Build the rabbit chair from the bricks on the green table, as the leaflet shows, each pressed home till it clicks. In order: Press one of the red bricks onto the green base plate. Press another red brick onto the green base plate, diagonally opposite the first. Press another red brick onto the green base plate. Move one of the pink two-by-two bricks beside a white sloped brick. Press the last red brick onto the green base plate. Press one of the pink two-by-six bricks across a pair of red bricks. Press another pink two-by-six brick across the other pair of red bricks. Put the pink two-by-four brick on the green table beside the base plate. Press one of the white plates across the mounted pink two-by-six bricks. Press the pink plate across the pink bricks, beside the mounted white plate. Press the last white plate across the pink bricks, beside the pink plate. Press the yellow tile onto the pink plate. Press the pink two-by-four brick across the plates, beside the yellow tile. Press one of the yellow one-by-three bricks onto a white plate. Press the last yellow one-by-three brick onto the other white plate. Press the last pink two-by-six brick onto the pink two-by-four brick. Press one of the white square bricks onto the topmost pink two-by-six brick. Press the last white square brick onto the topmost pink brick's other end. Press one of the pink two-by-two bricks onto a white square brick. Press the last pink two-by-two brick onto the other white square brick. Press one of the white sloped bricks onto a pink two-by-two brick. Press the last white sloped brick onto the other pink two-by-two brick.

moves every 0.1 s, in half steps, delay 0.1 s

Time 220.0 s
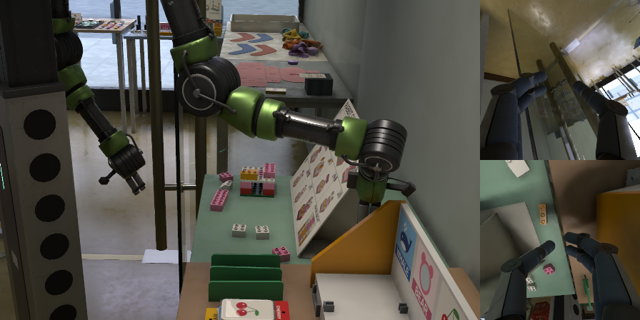C523 R566645495497600504485503401019t500481645i512517646m488517647e486570504 L418682638508578562433458562041t500529645i512472647m488472647e380574609

R530578556495518497500
R508566552493512495500
R496552535493508495500
R495532518
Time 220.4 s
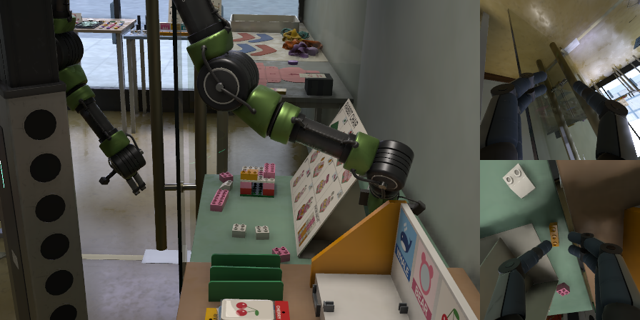C523 R574658502498600501475501403024t500479646i512520646m488520647e494567504 L418682638508578562433458562041t500529645i512472647m488472647e380574609

R495516507
hold
hold
hold
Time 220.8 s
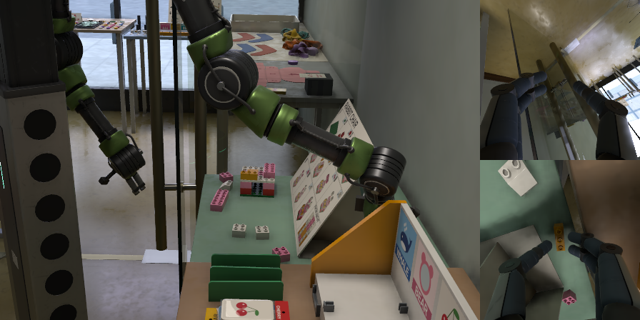C523 R573662504500600500473500404024t500479646i512520646m488520647e494567505 L418682638508578562433458562041t500529645i512472647m488472647e380574609

hold
R497508500
R497516500
R497522500
R497524500
